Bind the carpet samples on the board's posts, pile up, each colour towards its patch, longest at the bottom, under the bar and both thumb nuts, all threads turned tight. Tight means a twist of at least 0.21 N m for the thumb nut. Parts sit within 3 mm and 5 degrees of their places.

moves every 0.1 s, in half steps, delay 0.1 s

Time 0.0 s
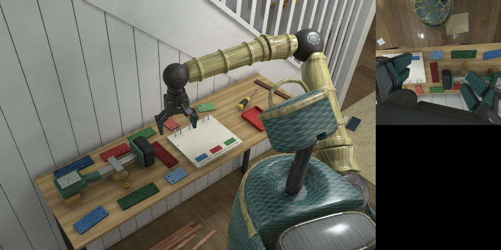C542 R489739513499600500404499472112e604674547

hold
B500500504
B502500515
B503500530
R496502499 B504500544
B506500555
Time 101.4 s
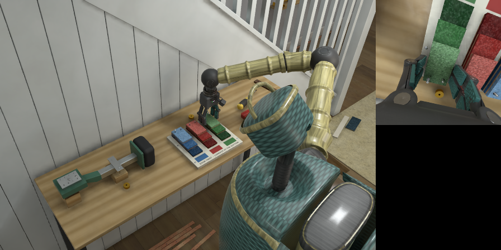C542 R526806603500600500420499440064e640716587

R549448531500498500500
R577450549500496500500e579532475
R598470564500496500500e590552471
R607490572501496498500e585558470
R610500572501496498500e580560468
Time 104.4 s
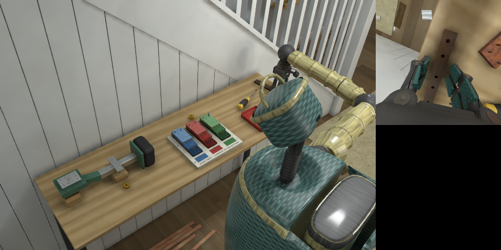C542 R625814667500600500428500431048e688758563

hold
hold
hold
R497504497
R495506496
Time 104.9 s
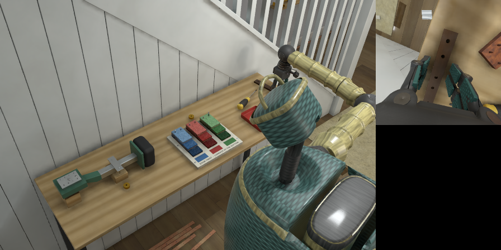C542 R625814667500600500428500431048e688758563

R494506495
hold
hold
hold
R498502496500498500460
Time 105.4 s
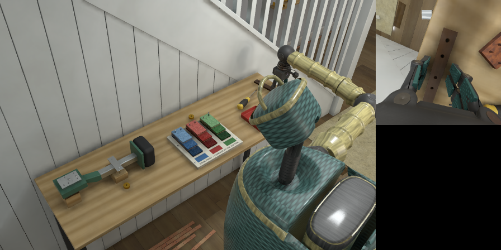C542 R624815666500600500428500430048e688758563

R498502496500498500460
R498502496498500499460
R497502497498500499490
R494494495500498500490
R488478490500496500490
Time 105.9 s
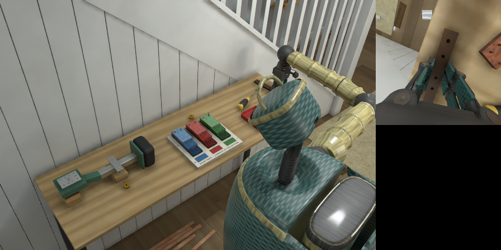C542 R624815666500600501429500430028e688757563

R473452480498490499500
R446424462497478500500
R422416447497470500500
R406428434500466500500
R396452428500462500500
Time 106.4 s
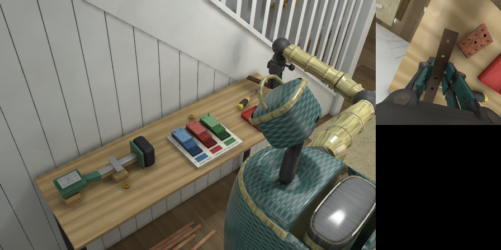C542 R612799658500600500442500419028e687755564

R394478427497462500500
R396496428497462500500
R398502432497462500500
R399504433499464502500
R399504433497464503500
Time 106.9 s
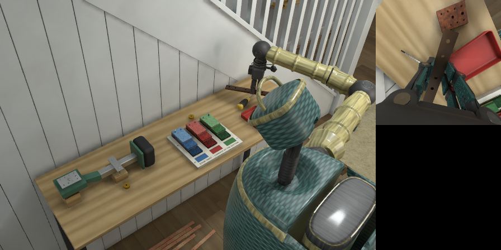C542 R585794639501600501473501404028e681745569

R402504433497462503500
R404504434499462502500
R404506434499464502500
R404506437497464503500
R407508440497464503500e444460526
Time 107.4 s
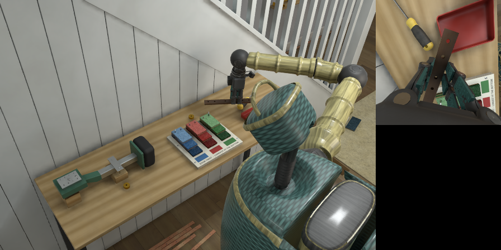C542 R557793620501600501507501400028e669731576

R408508441496464502500e437462528
R410508442497462503500
R410508440497462503500
R405502433499464502500
R403498432499464502500e414460522
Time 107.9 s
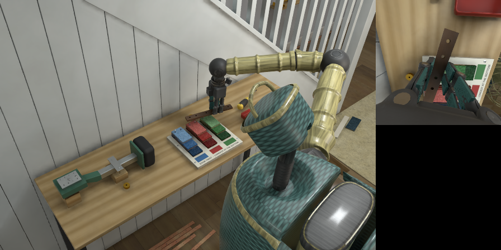C542 R532795604500600500541500409028e650717584

R417498443499468502500e428474518
R444500461499478502500e451484511
R473502480499488502500e474494507
R490502494499494502500e490500502
hold
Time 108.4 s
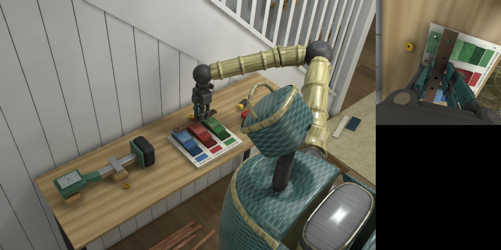C542 R516794593500600500559500419028e633709588

hold
hold
hold
hold
R502498501
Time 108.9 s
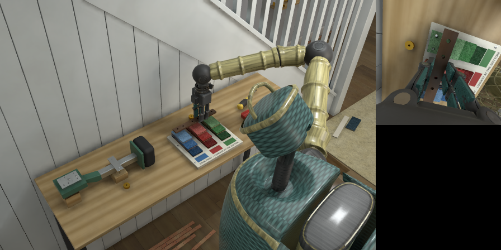C542 R516794593500600500560500420028e632710588

R504498501
hold
R500498500
hold
hold
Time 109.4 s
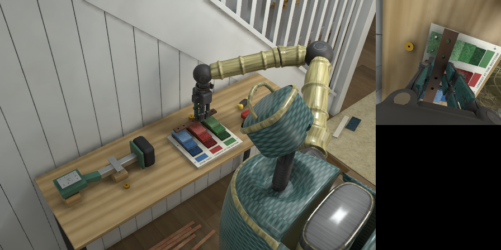C542 R516794594500600500559500420028e633710588

R496500505502500501500
R490500515
R485502521
R482506521
R487508515
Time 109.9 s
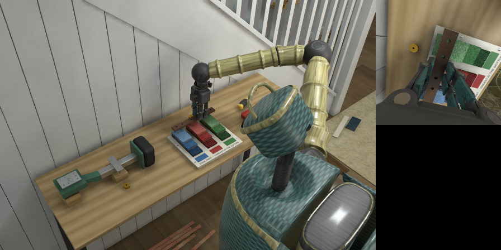C542 R514795597500600500559500420028e631709588

R494508508
R497510503
R500514500
R498518499
R498520499
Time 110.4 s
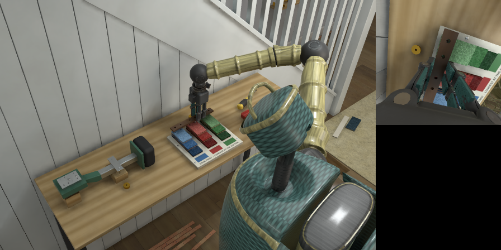C542 R513798599500600500559500420028e629709589

R500520500
R501520498
R501518498
hold
hold
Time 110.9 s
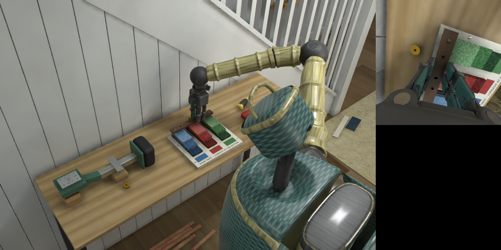C542 R513800599499600501559501420028e628710589

R501508498e500508503
R501498498e502506501
R503496500
R501492498
R501496498
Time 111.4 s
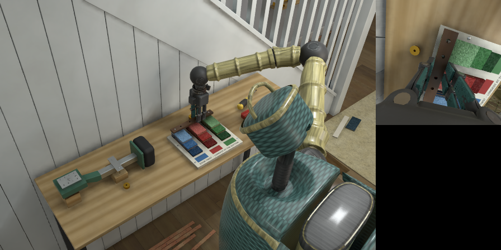C542 R513800599500600500559500420028e628711589

R501502498
R500508500
R498510499
R498510499
hold
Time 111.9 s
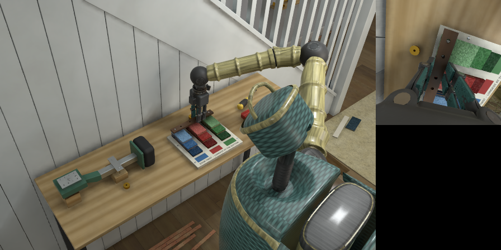C542 R513800599499600500559501420028e628711589

hold
hold
hold
hold
R500498497
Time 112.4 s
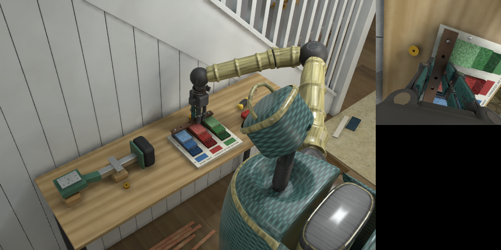C542 R513802599500600500559500420028e628711589

hold
hold
hold
R498502499
R500506500
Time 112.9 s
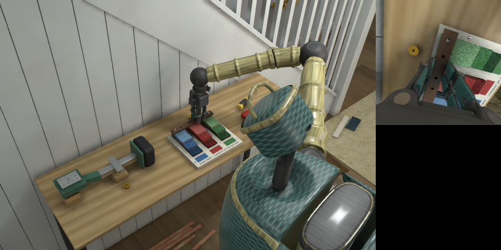C542 R513802599500600500559500420028e628711589

hold
hold
hold
R498500499500500500518
hold
hold
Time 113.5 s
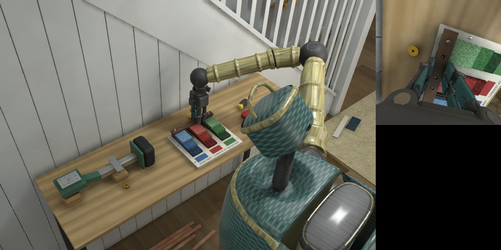C542 R513803599500600500559500420028e628711589

hold
R500490497
R500474497
R500470482500506500500
R497480453500516500500
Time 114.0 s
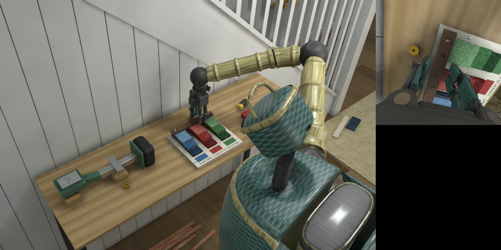C542 R513800599500600500559500420046e628710589

R495490420501524498500e494488498
R488496390501532498500e480482499
R481500374500538500500e464472499
R473500370499540502500e446462496
R465500374497540500500e430460496
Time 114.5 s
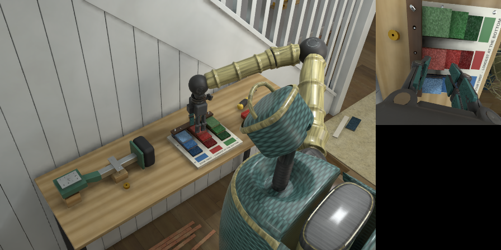C542 R510798576500600501538501407046e625705588

R459498381498540499500e416458494
R449498389498540499500e400458491
R443500394497540500500e394458486
R435500401499540502500e386460483
R428502408499540502500e382464476
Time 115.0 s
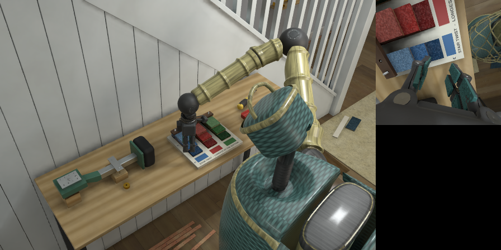C542 R499797545500600501501501400046e601693586

R418500415499540502500e377468469
R411500420497540500500e376472464
R403500426499540502500e376476458
R396500434499542502500e378482455
R388500440499540502500e381490449
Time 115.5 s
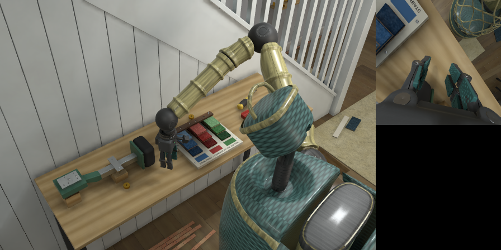C542 R477798523500600501464501407046e568684577

R380500446499540502500e383496446
R377506454500540500500e385506445
R373512461499540502500e389514443
R390522470500534503500e408520451
R420528483500524503500e432524466
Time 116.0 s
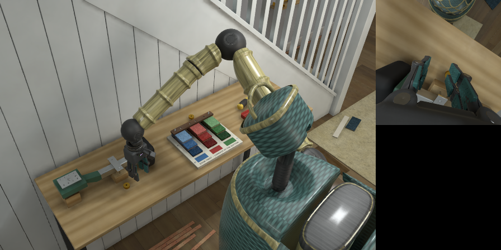C542 R445799509501600500432501426046e536684562

R455524491500514503500e460518482
R481512497e484506491
Re498500499
hold
hold
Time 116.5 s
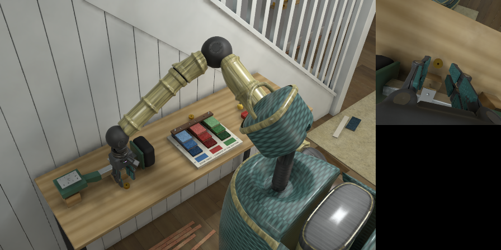C542 R434803507500600500424500435046e526688557

hold
hold
R499500502
hold
R500502500
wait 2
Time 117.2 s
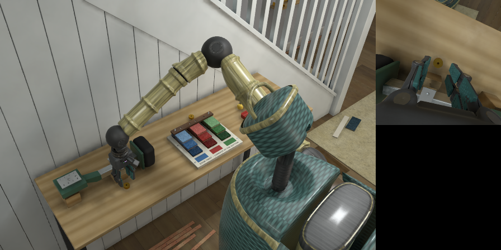C542 R434804507500600500424500435046e526688557

R501508498
R503520497
R503538497
R501548498e483528504
R500542500e486524504
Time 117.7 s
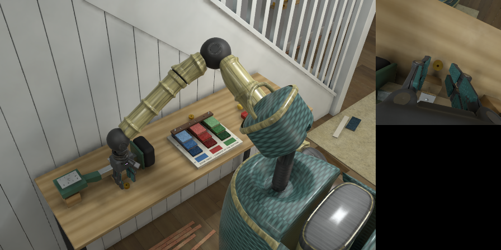C542 R434808506500600500424500435046e524689556

R502528501e492516504
R500512500e496504499
Re498502499
hold
hold
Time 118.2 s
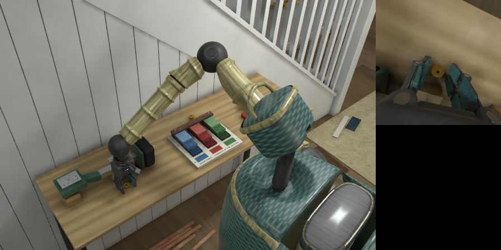C542 R434815506500600500424500435046e522693557

R500500500500500500460
R500500500500500500460
R500500500500500500460
R500500500500500500468
hold
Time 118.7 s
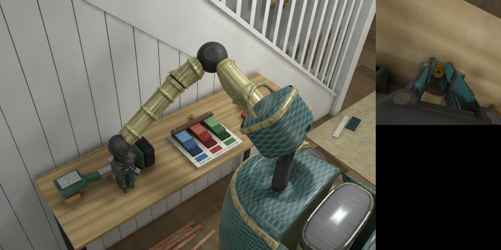C542 R434815506500600500424500435024e522693557

hold
R501496498
R500480500
R502458501500496500500
R511430512500478500500e538474517
R522408524500458500500e559476532
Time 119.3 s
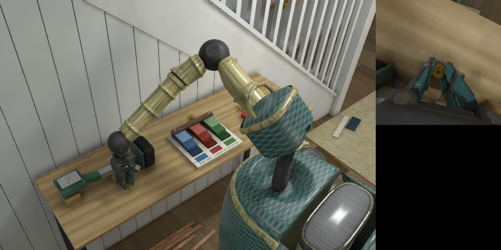C542 R435809507500600500426500433024e524691557

R535398540498436499500e578480545
R546396551498420499500e590488552
R548400558500412500500e594496553
R551408561501410498500e592502549
R552434559501410498500e582516548
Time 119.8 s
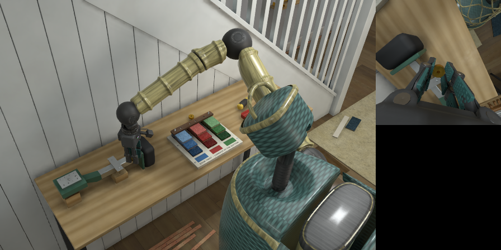C542 R446782519499600500484500401024e545686569

R550464558500410497500e575528548
R550488558500410497500e569538545
R551498561500410500500e569540542
R552500559500410500500e569540540
R552500559501410498500e567540535
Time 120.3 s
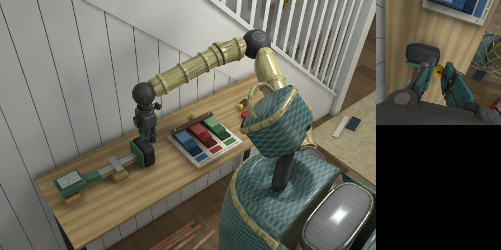C542 R460775536499600500563500422024e566693581

R550500558501410498500e568538531
R550502558500410500500e571538528
R550500558500412500500e569538524
R550498558501412498500e564536520
R550502558501410498500e564534517
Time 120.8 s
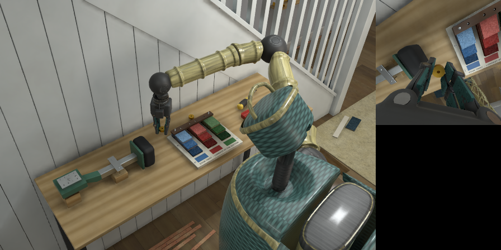C542 R474775552499600500600501495024e585704590

R550508558498410499500e565536516
R550528558500410500500e564544514
R550550558500410500500e562550513
R547570556501412498500e555556512
R544576550500416500500e548552509
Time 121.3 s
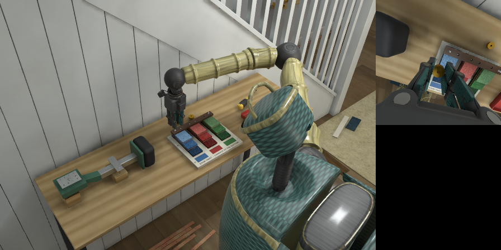C542 R488783568500600499570501571024e603716594

R532562537500434500500e537536505
R520538522500458500500e526524503
R509518511503480500500
hold
R500498497500498500500
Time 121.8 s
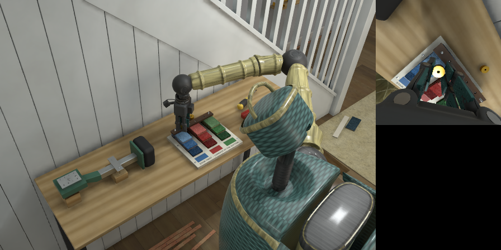C542 R494795576500600500534500594024e612725596

hold
hold
R483504504
R468506510
R458508512
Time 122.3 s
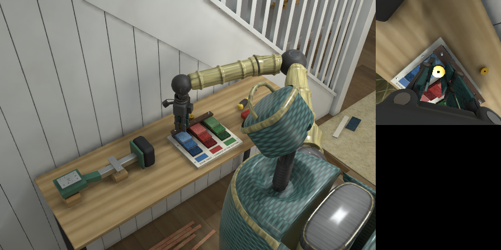C542 R492795576500600500534500594024e611725596

R458508512
R472506508
R487506502e490510502
R500508497
R504510498
